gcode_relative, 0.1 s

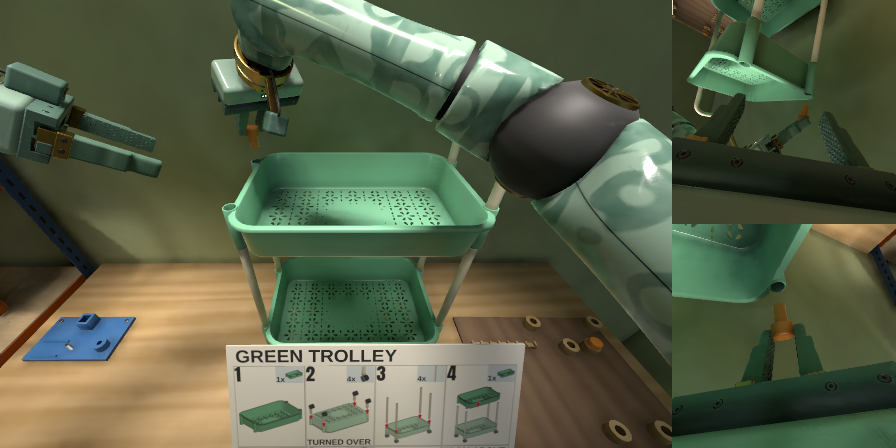R 592 148 1284, 55 41 -72, -59 81 0, 24. L 454 246 1289, 45 -68 -58, 83 55 0, 84. Base. Head 0 38. Camera 142 1 1418, 79 0 -61, 0 -100 0

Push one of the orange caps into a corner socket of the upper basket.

T1 G91 G1 X0.2 Y1.1 Z-1.2 A0.0 B0.0 C0.0 S0.6
